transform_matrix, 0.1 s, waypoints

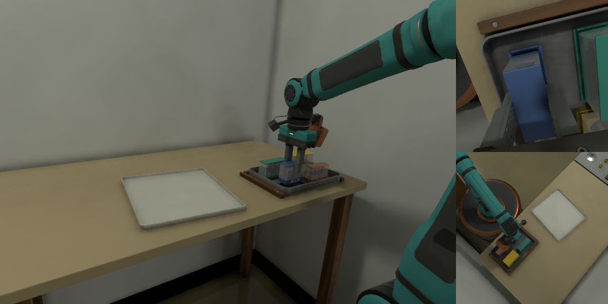R 470 22 70, 0 0 -100, 98 21 0, 32. Camera -243 541 367, 88 -37 -29, -37 -93 6
matrix: -0.212 0.977 0.001 0.470 0.977 0.212 -0.004 0.022 -0.004 0.000 -1.000 0.070; gripper: 0.032

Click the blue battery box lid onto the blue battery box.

matrix: -0.213 0.977 0.002 0.470 0.977 0.213 -0.004 0.022 -0.004 0.001 -1.000 0.062; gripper: 0.021
